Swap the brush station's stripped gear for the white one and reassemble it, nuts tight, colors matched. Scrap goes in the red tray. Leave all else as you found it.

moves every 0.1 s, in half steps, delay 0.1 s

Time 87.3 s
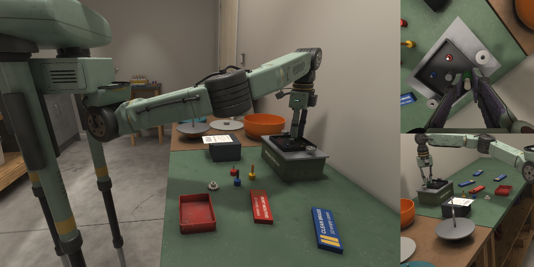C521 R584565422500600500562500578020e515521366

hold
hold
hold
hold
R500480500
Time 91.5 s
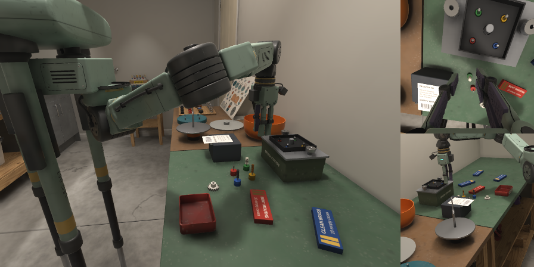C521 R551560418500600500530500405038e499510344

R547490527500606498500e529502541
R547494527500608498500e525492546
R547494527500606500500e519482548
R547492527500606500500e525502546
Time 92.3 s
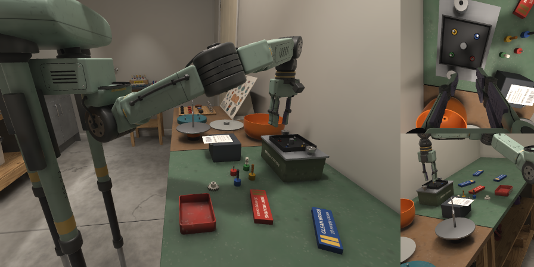C521 R571556430500600500404500471038e510508364

R541496524500592500500
R530504517500566498500
R517510510500540498500
R506510503500518498500
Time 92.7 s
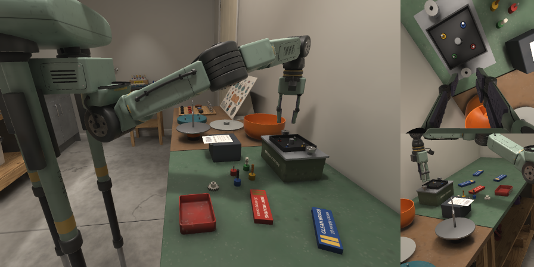C521 R580556435499600500408500538038e513507375

R502506502
R500502500
R500502500500500500500
hold
hold
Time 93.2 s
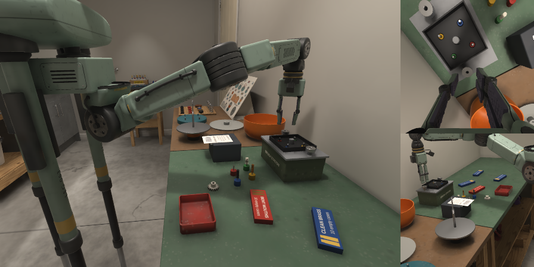C521 R580557435500600500410500543038e513507375

hold
R500506500500506500500
R500512500500510500500
R500524500500512500500
R500530500500510500500
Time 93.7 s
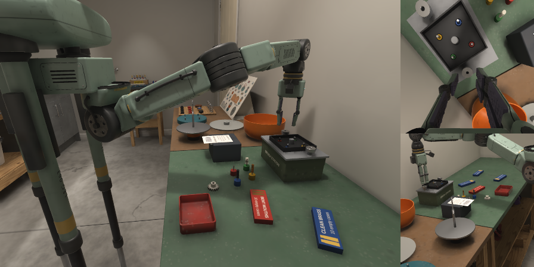C521 R580558435500600500411500545038e513508375

R500532500
R500526500
R500514500
hold
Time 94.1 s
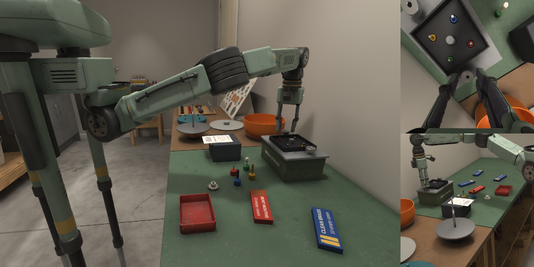C521 R580565435500600500413500550038e514510374

hold
R500500500500500500462
hold
hold
hold
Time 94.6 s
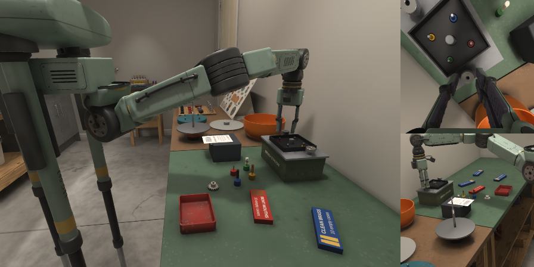C521 R580565435500600500413500550034e514510374

hold
hold
hold
hold
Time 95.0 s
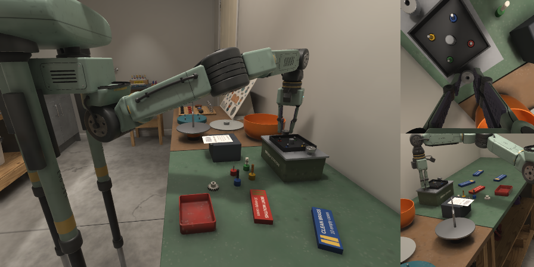C521 R580565435500600500413500550026e514510374

hold
hold
R500500500500456500500
R500500500500414500500
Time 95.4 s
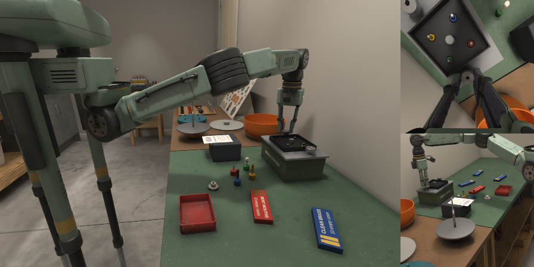C521 R580565435500600500414500550025e514510374

R500500500500398500500
R500500500500396500500
R500500500500394500500
R500500500500392500500
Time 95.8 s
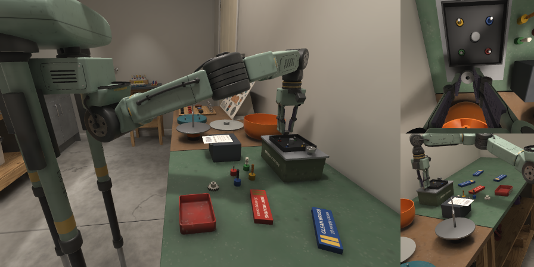C521 R580565435500600500401500484025e515513373

R502500500500396500500
R502500498500394500500
R502500498500394500500
R502500498500392500500
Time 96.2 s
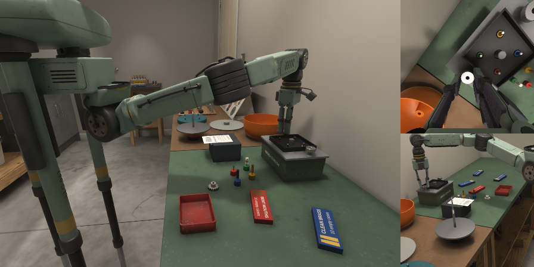C521 R580565435500600500433500425025e516516373

R502500500500394500500
R502500500500394500500
R502500500500394500500
R504500500500396500500
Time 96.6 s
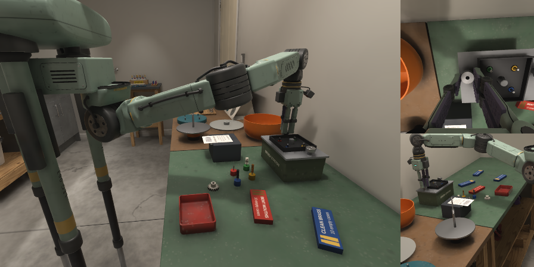C521 R580565435500600500516500401025e517518372

R504500500500392500500
R504500500500392500500
R504500500502396500500
R504500500502396500500
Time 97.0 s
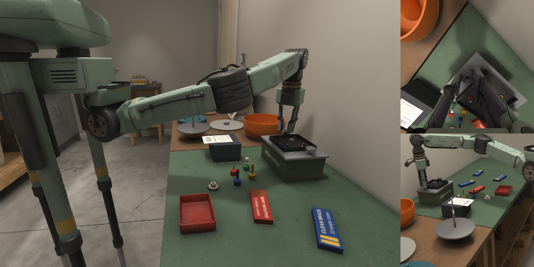C521 R580565435499600499574500433025e517520373

R504500500502396500500
R504500502502394500500
R502500502502396500500
R502500502500394500500
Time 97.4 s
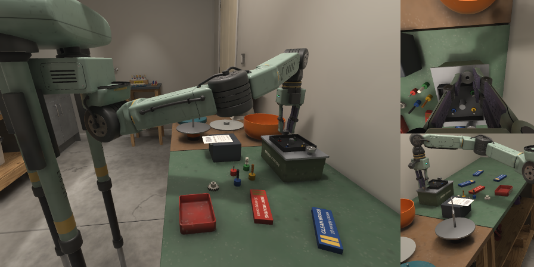C521 R580565435500600500599500514025e518522372

R502500502500394500500
R502500502502392500500
R502500502502396500500
R502500502500396500500
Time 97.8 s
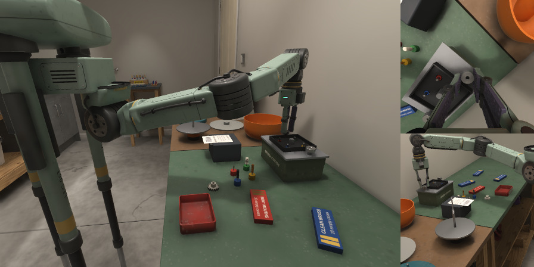C521 R580565435500600500568500573025e518524372

R502500502500394500500e498494502
R502502502500394500500
R500502502500394500500
R500502502502400500500
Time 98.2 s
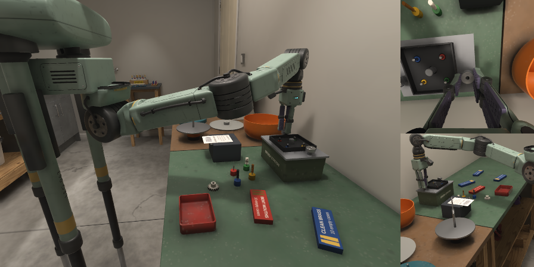C521 R580565435500600500488500599025e518524373

R500502502502436500500
hold
R500502500500496500500
hold
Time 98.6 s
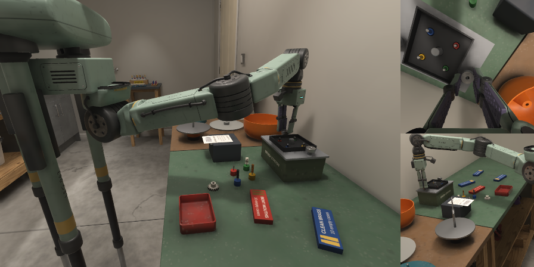C521 R580565435500600500444500583025e518524373

R500502500500500500510
R500502500500500500509
hold
hold
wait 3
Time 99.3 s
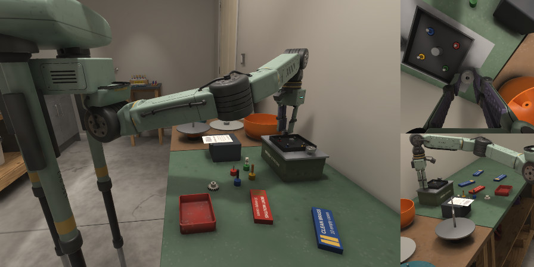C521 R580565435500600500443500582029e518524373

hold
R500498500500508500500
R500498500500544500500
R500500500500584500500
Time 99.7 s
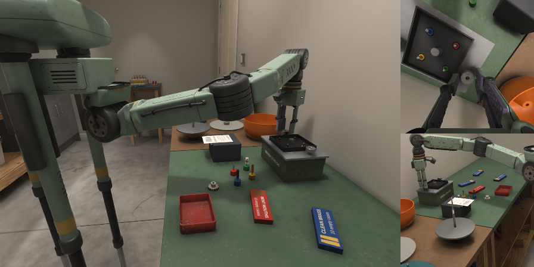C521 R580565435500600500444500583034e518524373

R500500500500602500500
R500500500500606500500
R500500502500606500500
R500500500500604500500
